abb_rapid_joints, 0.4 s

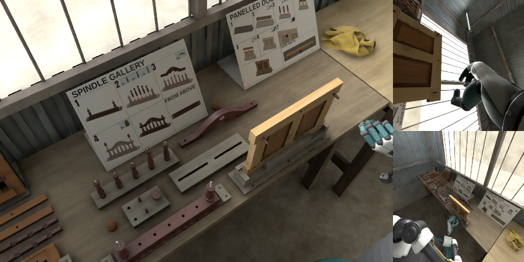R joints -56 46 111 -118 -75 82, 238 -387 256, 63 -75 21, 59 64 50, 12, tips 18 28 106, 17 67 108, 6 43 75, -10 40 66, -22 39 59. Torso joints 426. Base. Camera 587 286 1051, 11 -56 -82, -98 -19 0
MoveAbsJ [-55.9,46.3,110.6,-118.1,-74.8,81.8], vmax, fine, tool0;
g_MoveTo 12.0;
Set_thumb [17.5,28.0,106.2];
Set_index [17.5,66.6,107.8];
Set_middle [6.5,43.4,74.5];
Set_ring [-9.6,40.0,65.6];
Set_little [-21.6,39.2,59.2];
Set_torso [426.4];
Set_base [0.0,0.0,0.0];

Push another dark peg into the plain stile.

MoveAbsJ [-55.1,45.9,110.7,-118.2,-73.6,81.4], vmax, fine, tool0;
Set_thumb [17.8,28.0,106.0];
Set_index [16.7,67.4,107.6];
Set_middle [6.5,43.4,74.7];
Set_ring [-9.7,40.0,65.7];
Set_little [-21.5,39.2,59.2];
Set_base [27.6,13.0,1.8];
